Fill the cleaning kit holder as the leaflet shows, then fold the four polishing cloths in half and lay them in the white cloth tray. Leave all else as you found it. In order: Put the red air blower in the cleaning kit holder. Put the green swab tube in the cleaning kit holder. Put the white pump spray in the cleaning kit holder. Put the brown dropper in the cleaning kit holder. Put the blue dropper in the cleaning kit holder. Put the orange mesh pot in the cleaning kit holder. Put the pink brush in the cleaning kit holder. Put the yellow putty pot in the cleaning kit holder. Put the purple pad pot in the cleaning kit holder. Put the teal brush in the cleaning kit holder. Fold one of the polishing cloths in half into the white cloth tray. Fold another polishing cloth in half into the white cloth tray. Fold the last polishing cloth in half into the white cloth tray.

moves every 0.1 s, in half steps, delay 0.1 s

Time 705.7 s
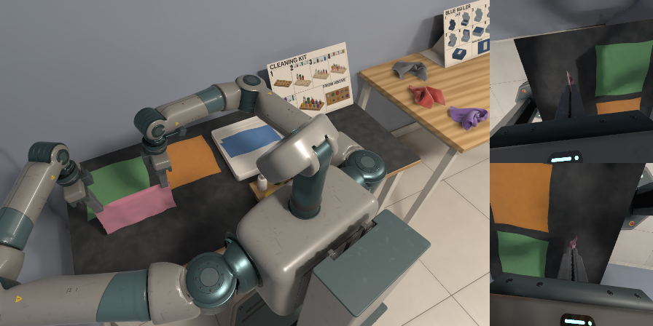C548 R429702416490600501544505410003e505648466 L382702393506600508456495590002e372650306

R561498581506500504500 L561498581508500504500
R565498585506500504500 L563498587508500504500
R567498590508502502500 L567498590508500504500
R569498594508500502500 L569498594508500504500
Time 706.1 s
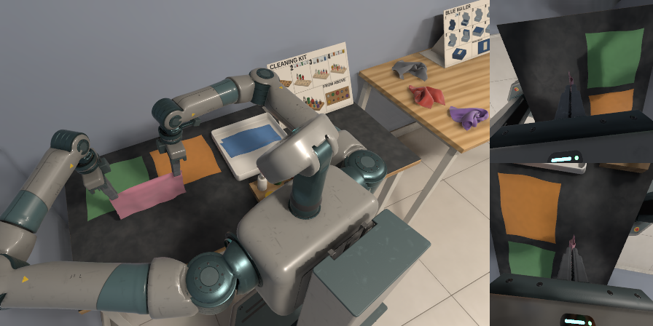C548 R437702427488599504543508410003e514648473 L389701404504599511457492590002e372650315

R572498598508500502500 L572498598508500504500e509488598
R574498600508500504500e597514553 L574498600510500503500
R576498602508500504500 L576498602510500503500
R578498604510500503500 L578498606510500503500
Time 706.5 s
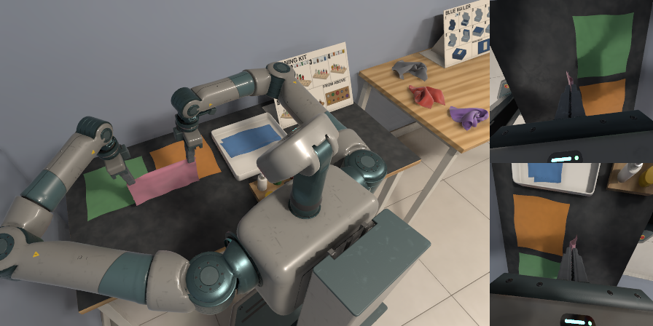C548 R448702443487599508543513411003e528648482 L400702420502599515457487589002e373648329

R578498606510502503500 L578498608510502505500
R580498608510502503500 L580496610510502505500
R580498610510500503500 L580496610510500505500
R580498610510500503500 L580496610510500505500
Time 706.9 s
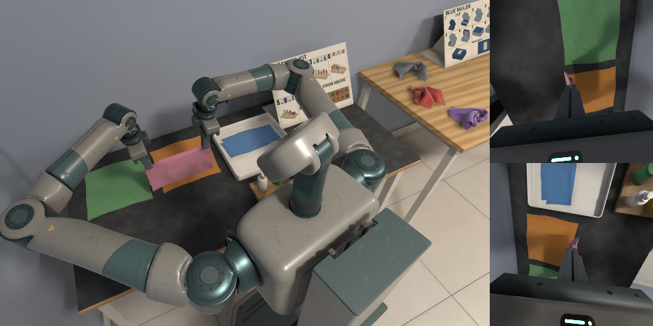C548 R460702459485598513542518411003e545650488 L412702436500598520457482589002e377647346

R580498610508500504500 L580498610510500503500
R580498610508500506500 L580498610510500503500e554494607
R580498608510500505500 L580498608510500503500
R580498606510500503500 L578498606510500505500
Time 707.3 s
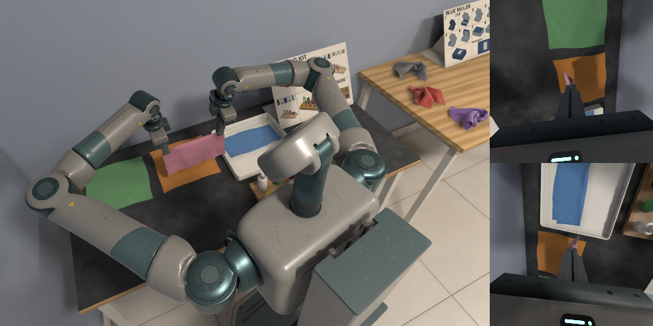C548 R472702477482597517542523412003e563652492 L424702454498597524458477588002e385646364

R578498604510502503500 L576498604510500505500
R574498604510502503500 L574498602510500505500
R572498600510502503500 L572498600510500503500
R570498598510500503500e590510493 L570498598510500503500
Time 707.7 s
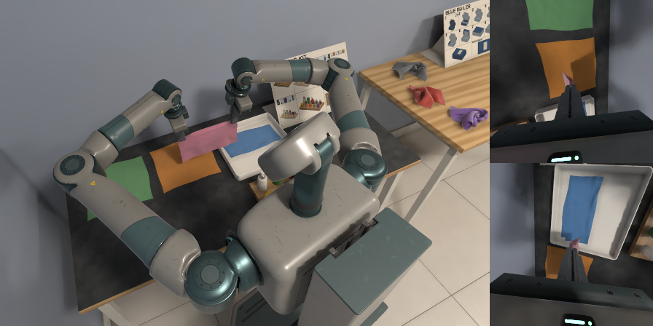C548 R486702496480595523541529414003e583655493 L438702473495596529458472586002e398645383

R567498592508500504500e582508491 L567498592510500503500
R565496591508500504500e575506488 L565498589510500505500
R563496587508500504500 L563498585510500503500
R559498581508500504500 L559498581510502503500
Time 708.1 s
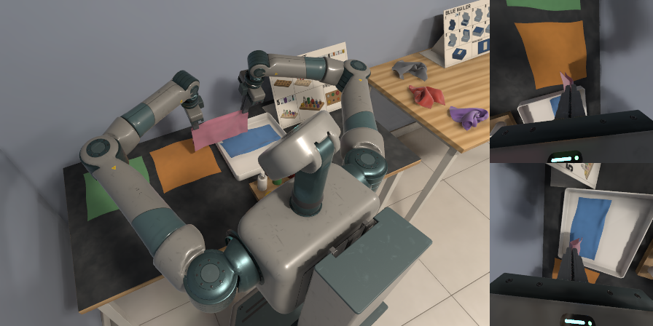C548 R496702511478594527541534415003e596655491 L449702488493594533459467585002e410645395

R554496577508500504500 L554496577508502504500
R552496571508500504500 L552496571508500504500
R550498565 L548498565508500504500
R546498562506500502500 L546498562
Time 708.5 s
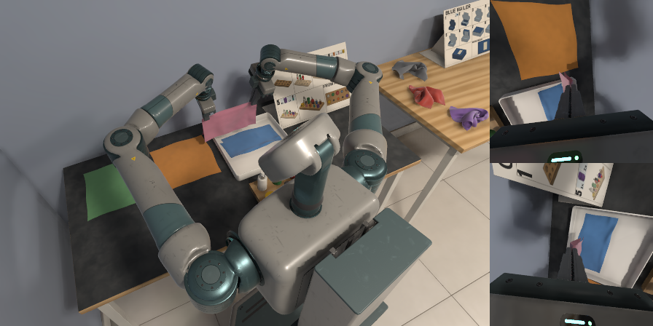C548 R504702522476593530540537416003e602657490 L456702499492593536460464584002e418646402

R541498556506502502500 L539498554506500502500
R535496548 L537498548506500502500
R530496542504502502500 L530498542506500502500
R526496535504500502500 L528496536
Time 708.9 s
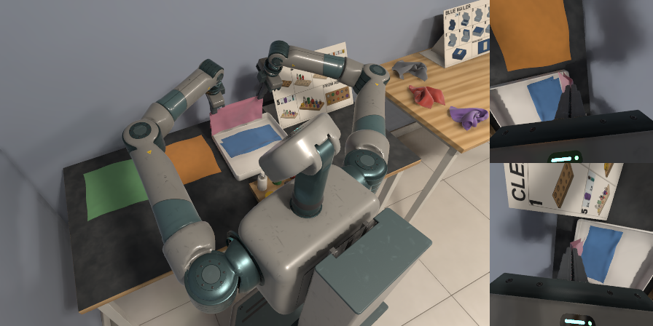C548 R511702532475591532539540417003e608658488 L463702509491592539460461583002e428646408

R522498529504500502500 L522496529504500502500
R517498523 L517496523504500502500
R513496515 L513498515
R509496510 L509498510
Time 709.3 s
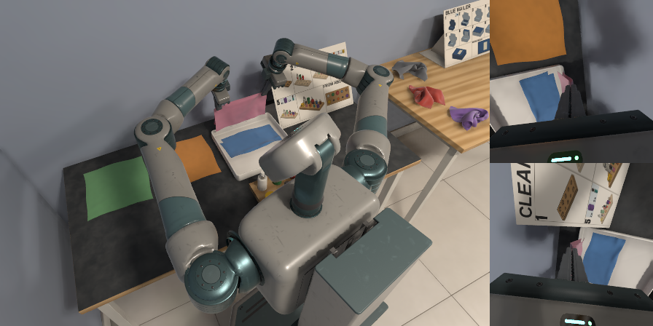C548 R515702537475591534539541418003e611658487 L467702515490591541461459582002e435647411

hold
hold
hold
hold
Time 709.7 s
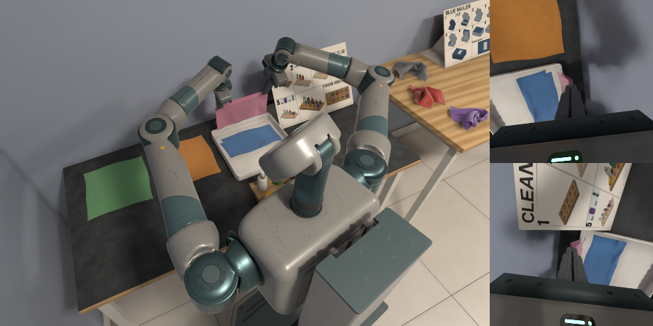C548 R516702539474591534539542418003e611658487 L468702516490590542461458582002e437647412

hold
hold
R498496496
hold
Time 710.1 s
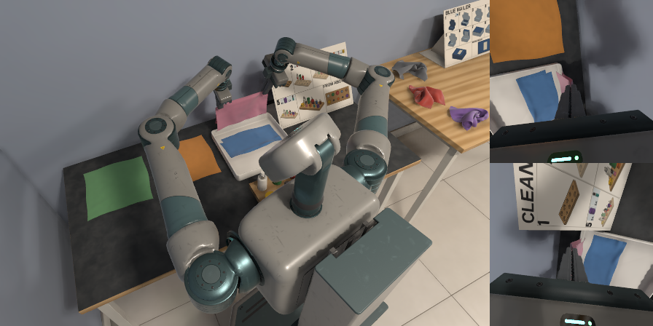C548 R516702539475591534539542418003e611658487 L468702516490590542461458582002e437647412

hold
R498496496
hold
hold
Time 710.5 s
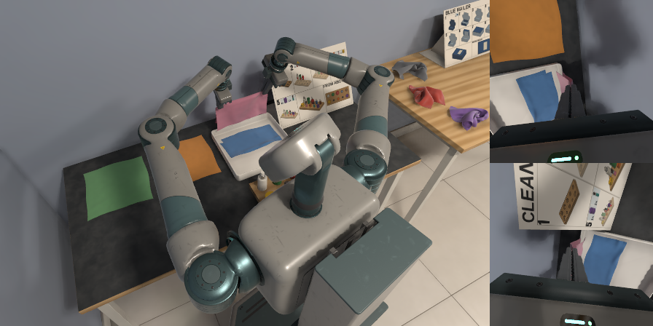C548 R516702539475591534539542418003e611658487 L468702516490590542461458582002e437647412

R500500496 L500500496
R500506496 L500506496
R500514496 L500514496
R500522496 L500522496
R500530496e502510500 L500530496
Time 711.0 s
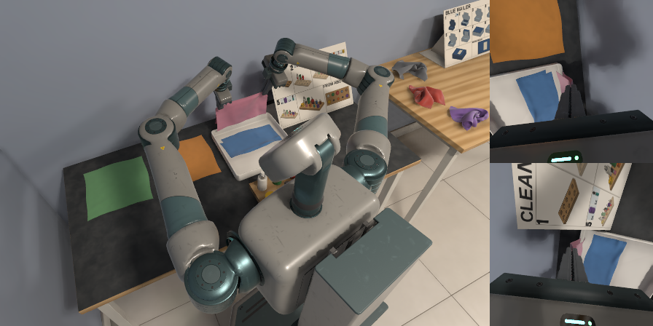C548 R516703539475591534539542418003e611659487 L469703516490590542461458582002e436648412

R502536496e502510500 L500536496
R502542494 L500540494
R502544494 L502544494
R501544490 L503544490
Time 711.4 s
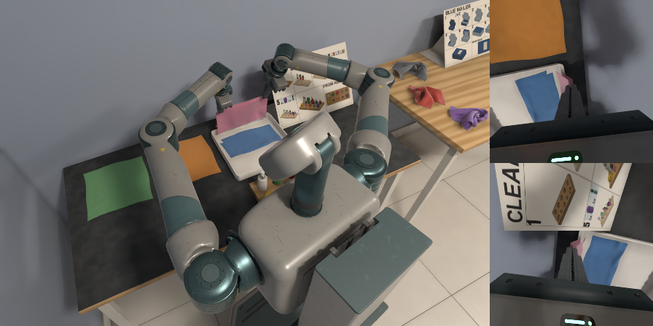C548 R516708539475591534539542418003e612660487 L469708516490590542461458582002e436650412

R505540486502500502500 L505542484
R509536477 L507536478502500502500
R512532471 L510532469
R514528465502498502500 L514530465504500502500
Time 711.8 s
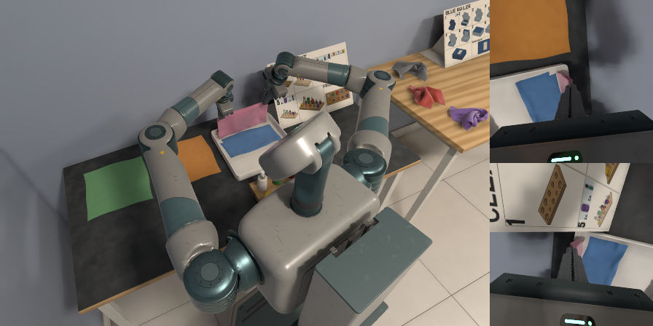C548 R516715537474590535538542418003e614663486 L469715515490590542461458582002e434654412

R514526463504498502500 L516528465
R516528463 L516528465
R516528465 L516526465502500500500
R516528465502500502500 L516528463502500502500
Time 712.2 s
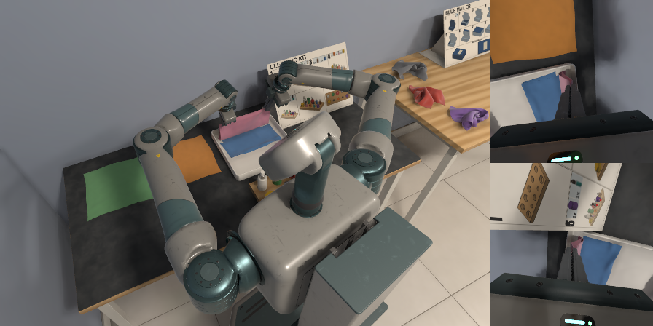C548 R519720532473589536539544419003e619665484 L471720510489589543461456581002e430656410

R516528465 L516528463504500502500
R516528463504500502500 L514528463
R514528465504500502500 L514528465504500502500
R514530465504500502500 L514530465
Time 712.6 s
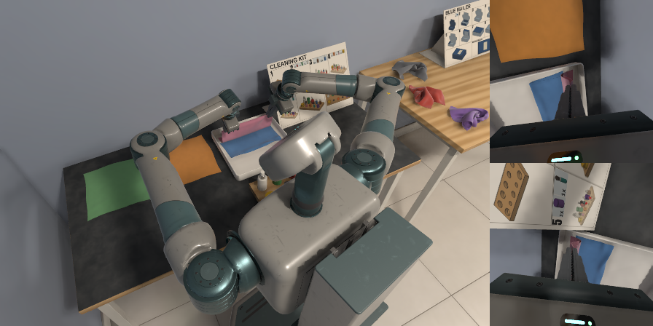C548 R521725527472589537538546420003e623667482 L474725504488589545462454580002e427658409

R514530467504500502500 L514532467504500502500
R514530467504500502500 L514532467504500502500
R514532467504500502500 L514532467504500502500
R512532469504500502500 L514532469504500502500
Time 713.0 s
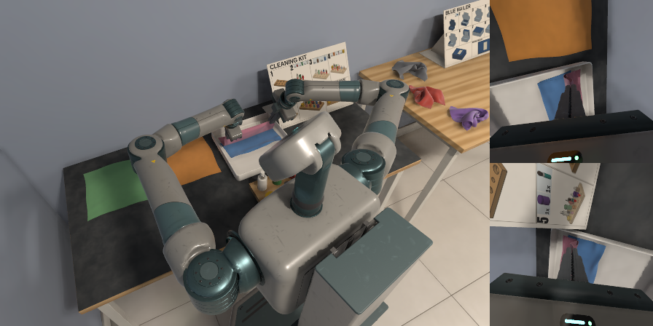C548 R524731521472587540538548421003e627669479 L477731499487587547462452579002e425662407

R512534469504500502500 L512534469504500502500
R512534469504500502500 L512534469504500502500
R512532471504500504500 L512534471504500502500
R513528473504500504500 L513530473504500502500
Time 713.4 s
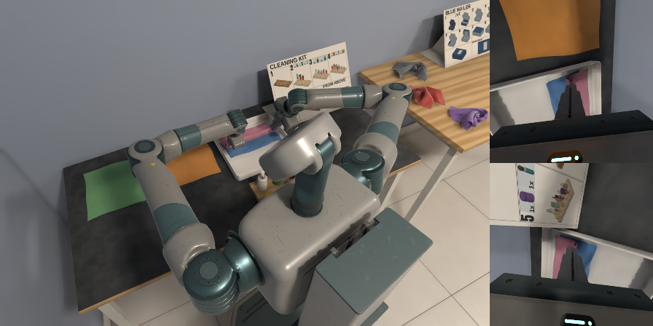C548 R526737517471586541537550422003e630671478 L479736495486586549463450578002e424665407

R511524475504500502500 L511526475504500502500
R507518480 L507518482504500502500
R503514486502500500500 L505512486
hold
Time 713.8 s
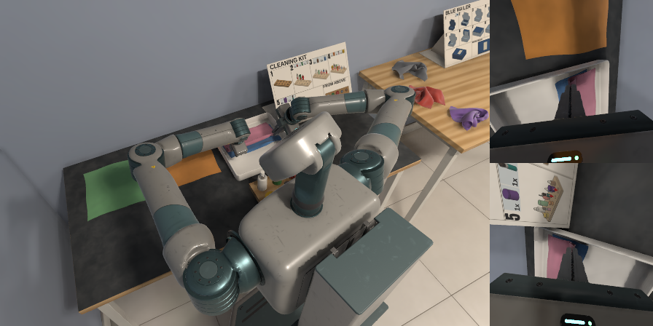C548 R527740514470585543537552423003e632672476 L480740492486585551463448577002e424667406

hold
hold
hold
R500496496502500500514 L500498496500500500515
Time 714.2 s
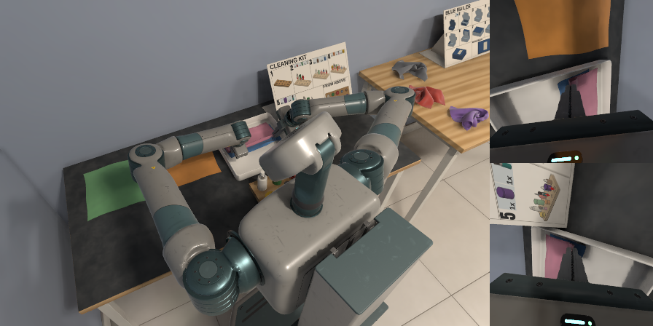C548 R528742513470585543537552423003e632673476 L481741491485585551463447577002e423668406

R500496496502500500510 L500498496500500500510
hold
hold
R502496498500500500506 L500496498502500500506
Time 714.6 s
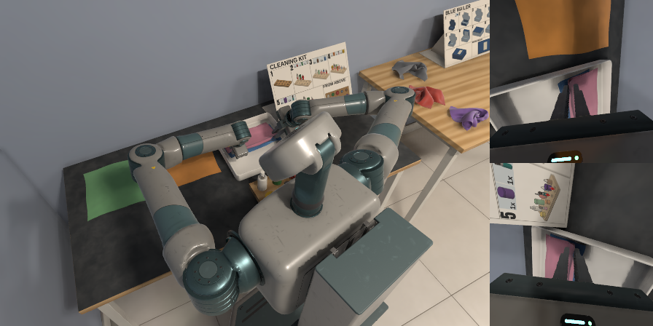C548 R528741513470585544537553423013e632673476 L481741491485585551463448577012e423668406

R502494496 L500494496
R502492496500500500503 L502494496500500500504
R500492494 L502492494
R500492496
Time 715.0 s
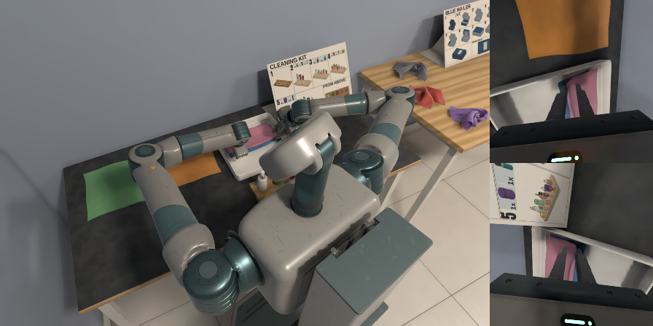C548 R528741513470585544537553423022e632673476 L481741490485585551463447577022e423668406

L500494496
hold
hold
hold
R502492494500500500503 L502492494
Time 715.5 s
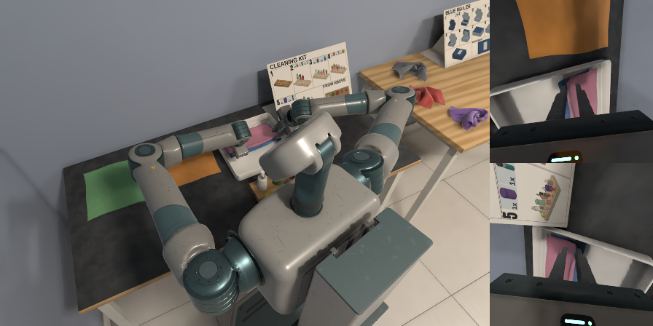C548 R528740513470585544537553423022e632672476 L481740490485585551463448577022e423667406

R505486490500500500506e502488500 L503484490502500500506
R509472483 L505472484
R513462477500500500506 L507462478500500500506
R514452471 L510452471
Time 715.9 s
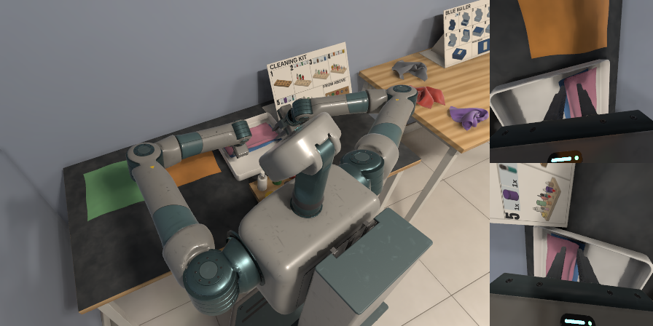C548 R529737511470585544536553423034e634670475 L481737488485585551463447577035e422666406

R514446469500500500508 L510446467500500500507e494460498
R510444467 L508446465500500500500
R504446470498500500508 L500446466498500500509
R490454472496500498500 L486454469496500498500
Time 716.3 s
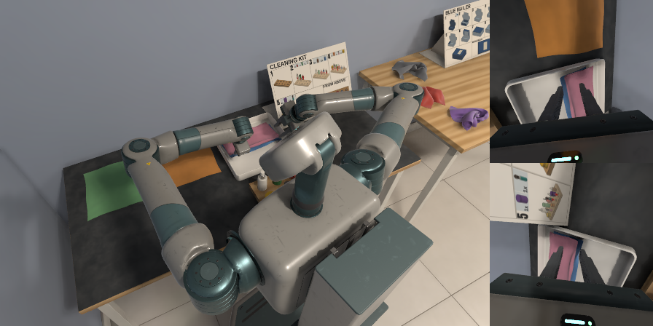C548 R531730507470585544536553423050e636668474 L483730484485585551463447577051e421661405

R475462477494500496500 L473462475494500498500
R457470480492500494500 L455472480492500496500
R441478483490500495500 L441478483488500495500
R427480484488500493500 L427480484486500493500
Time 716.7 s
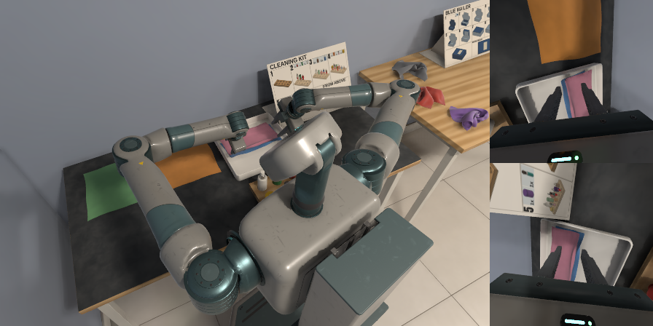C548 R527725504471587541537549421050e633666476 L478725481486586548463450578051e418656402

R415480485486500493500 L417478483486500493500
R405478481483500491500 L405478481484500493500
R397476480483500491500 L397476480481500491500
R389474478481500489500 L389474480479500491500
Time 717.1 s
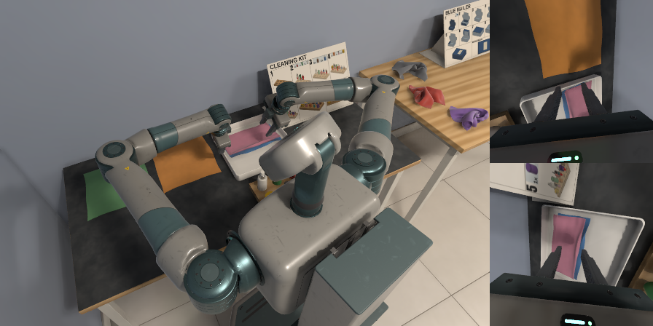C548 R512721501475591532539540417050e613666486 L463721478490591540461460583051e407653394

R385472478481500489500e354486540 L385474478479500491500
R379472477479500489500e352480534 L381474479479500491500
R379472477479500489500 L379472479479498491500e461488456
R379472477479500489500 L379472477477498489500
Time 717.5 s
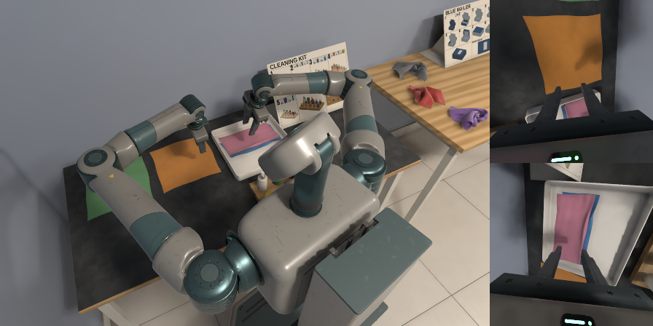C548 R496718499480595523541529414050e596664491 L447718476494595530459470586051e401652388

R379468477479500489500 L381470479477500491500
R383474477481500491500 L385474476479500491500
R387474478481500491500 L387476478479500491500
R393476480483500491500 L395476480481500491500
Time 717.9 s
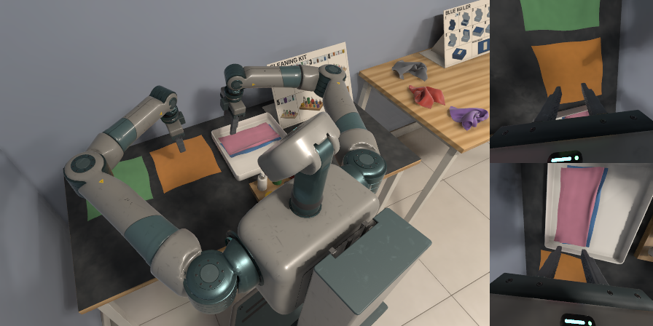C548 R476714496486598512542516411050e572660493 L428714473500598518458483589051e396650382

R401476480484500493500 L401476482482500493500
R411480483486500493500 L413480483484500495500
R423480484488500495500 L423482484486500495500
R435484488490500495500 L437484487490500497500
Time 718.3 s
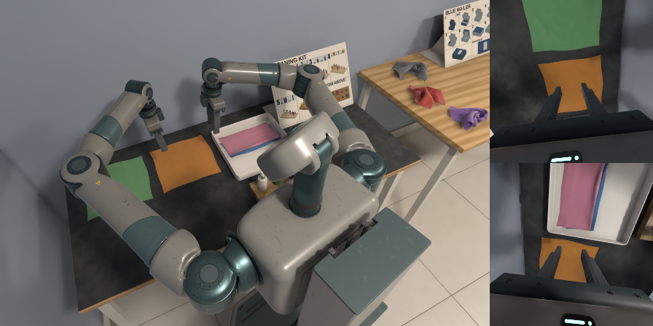C548 R461711493491600502543506410050e553658491 L412711470504600509457494590051e395649380

R447486489492500496500 L447486489492500496500
R462490492 L461488490494500498500
R476492493496500498500 L474492493
R488494495
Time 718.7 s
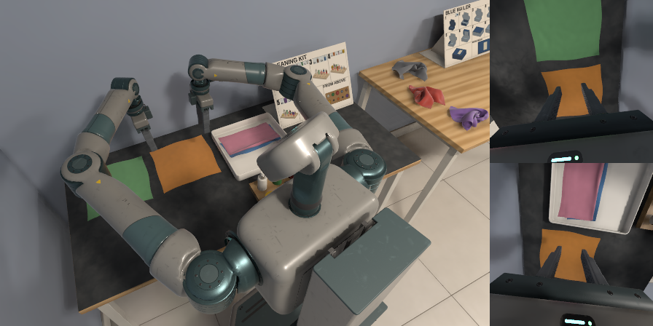C548 R452709492494600497543500410050e540656487 L403709469507600504457499590051e395648381

L494496496498498500500
hold
hold
hold
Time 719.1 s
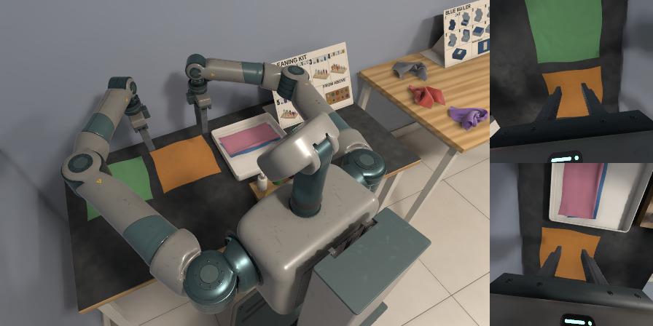C548 R451709492494600496543499410050e539656487 L402709469507600503457500590051e396648381

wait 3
R502500500 L504498500
hold
hold
R502498500
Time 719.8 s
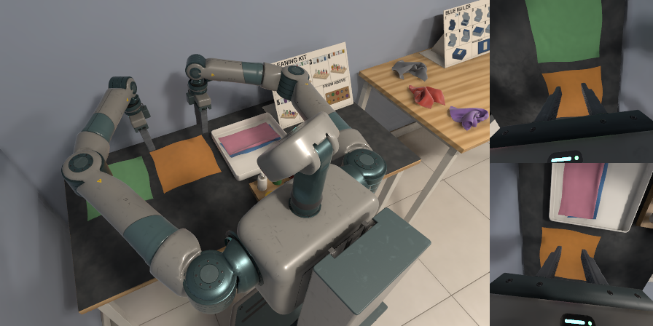C548 R451709492494600496543499410050e539656487 L403709469506600503457500590051e396648381

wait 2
R502502498 L502504498
R502510498 L502510498
R504524498 L502524500
R504536498 L504536500500502502500
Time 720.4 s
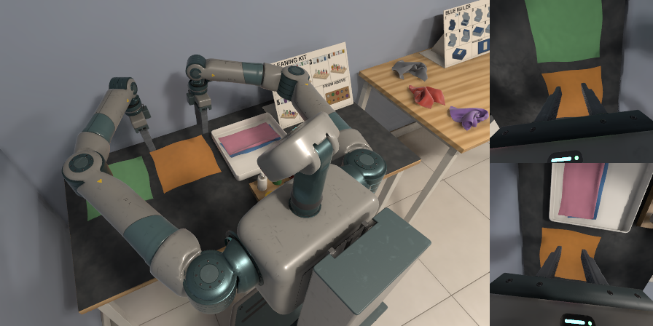C548 R451710492494600497543499410050e539656487 L403710469506600503457500590051e396649381

R504550500502502500500 L504550500
R504560500 L506562500
R504572500502502498500 L504572500498500502500
R504578500 L504578502
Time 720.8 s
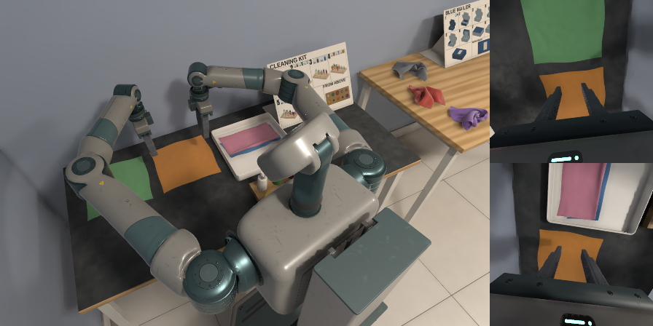C548 R452718492494600497542500409050e540660488 L403718469506600503457500590051e396652382

R504582500 L506582502498500502500
R506584500502500498500 L506582502
R506580500 L506580500500502502500
R506576498 L504574500
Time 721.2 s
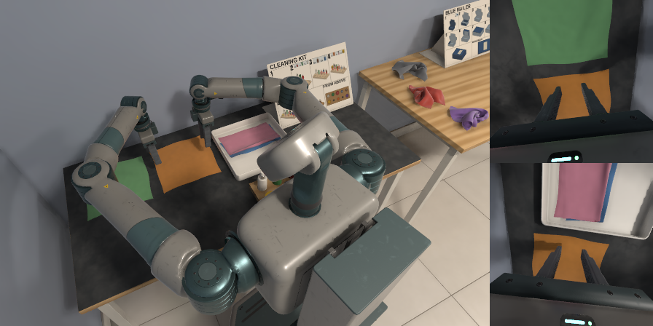C548 R452731492496600498542500409050e540667487 L404731470505600501457501590051e396659383

R502564498 L504566500500500502500
R502556498500500498500 L504556500500500502500
R502542500 L504544500500500502500
R502532500 L502532500
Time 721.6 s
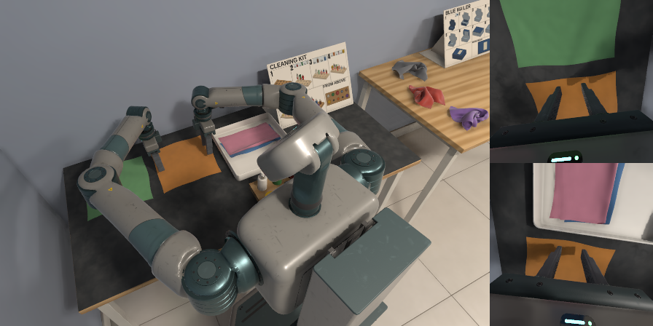C548 R453742492497600498542500409050e540673487 L404742470504600501458501591051e397665384

R502522498 L502522500
R502516498 L502516498
R500514498 L502514498
R500512498 L502512498
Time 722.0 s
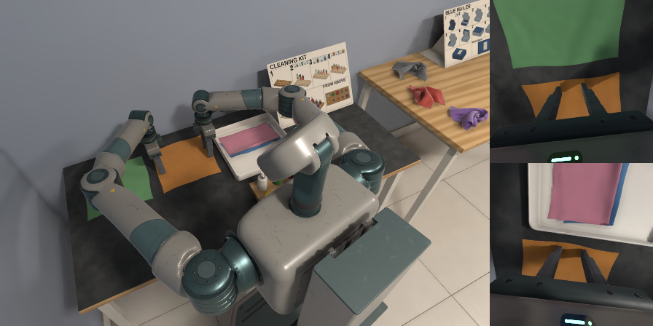C548 R453746492497600498542499409050e540675486 L404746470504600501458500591051e398668384

R500510498 L502510498
L502506498
R502504498
hold
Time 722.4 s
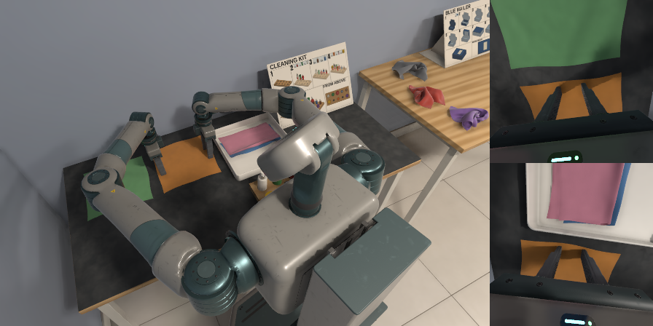C548 R453747492497600498542500409050e540676486 L404747470503600501458500591051e398669384

hold
R500502498500500500495 L502502498500500500495
hold
hold
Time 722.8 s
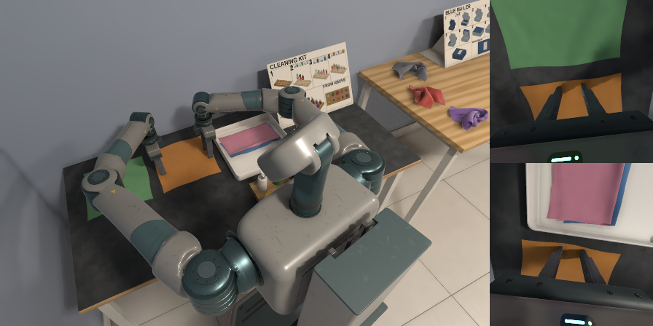C548 R452747493497600498542500409045e540676486 L404747470503600501458500591046e398669384

hold
R502502496500500500496 L502500498500500500495
hold
hold
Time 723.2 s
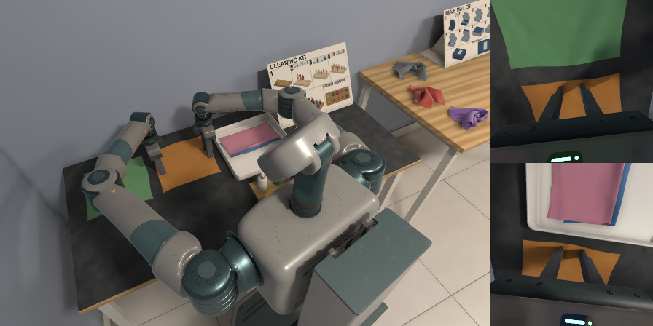C548 R452747492497600499542500409041e539676486 L404747470503600501458500591041e398669384

hold
R502502498500500500496 L502500498500500500496
hold
R500502498500500500495 L502500498500500500495
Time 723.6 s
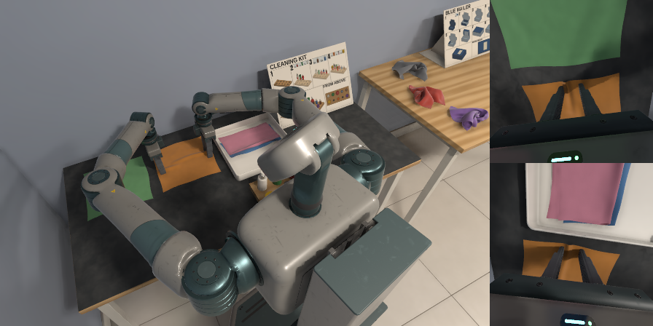C548 R453747492497600499542500409038e540676486 L404747470503600501458500591038e398669384

hold
R500502498500500500496 L500500498500500500496
hold
R502502498500500500495 L500500500500500500496
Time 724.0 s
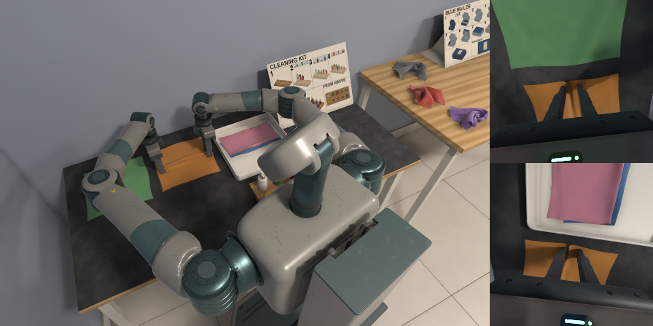C548 R452747492497600499542500409030e539676486 L405747470503600501458500591029e398669384

hold
R502502498498500500496 L502500498500500500495
hold
R502502498500500500496 L502500498500500500496
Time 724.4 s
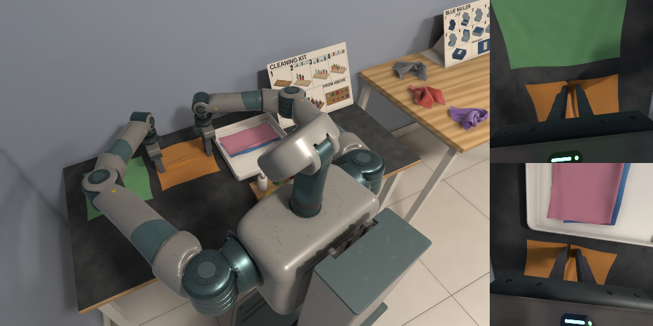C548 R452747492497600499542500409021e539676486 L404747470503600501458500591021e398669385

R502502498500500500500
R502502498500500500495 L502500498500500500496
hold
R502502498500500500497 L502500498500500500496
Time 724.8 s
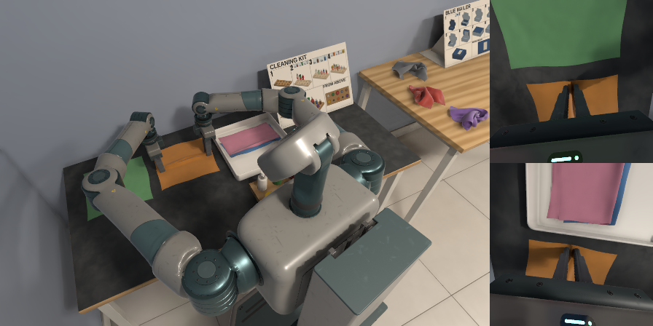C548 R452747492497600499542500409013e540676486 L404747470503600501458500591013e398669385

hold
R502502498500500500497 L500500500500500500497
hold
R502502498500500498497 L500500500502500500497
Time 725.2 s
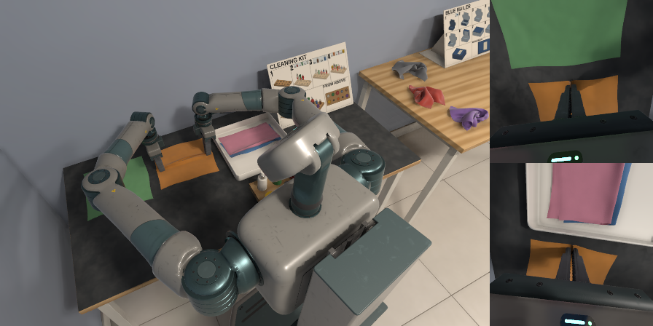C548 R452747493496600499542500409006e540676486 L405747470503600501458500591003e398669385

hold
hold
L500500498500500500505
hold
R504502496498500500505
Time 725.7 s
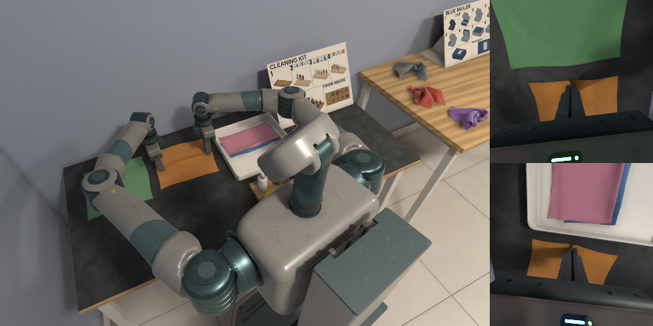C548 R452747493497600499542500409002e539676486 L405747470503600501458500591002e398669385

hold
hold
hold
hold
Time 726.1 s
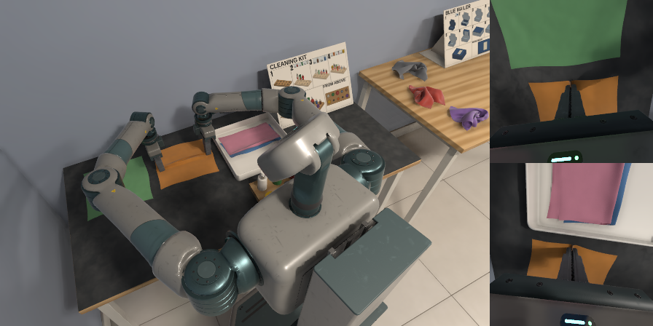C548 R452747492497600498542500409003e540676486 L405747470503600501458500591002e398669385

hold
R502496498 L502496500
R502490498500500500500 L502488500
R502476498 L502474500502500498500
R502460500 L502460500
R502444500500500502500 L502444500
R502432502 L502432500500500498500
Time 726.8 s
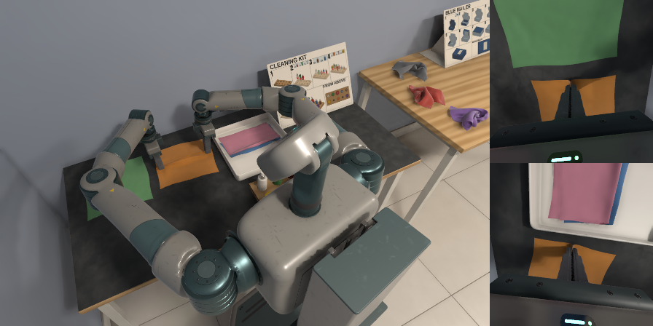C548 R452743492496600498542500409003e540674487 L405743471504600502458500591002e397666384

R502420502498500502500 L502420502500500498500
R502412504498500502500 L502412504
R502406502498500502500 L502406504502500496500
R502402504 L502402502
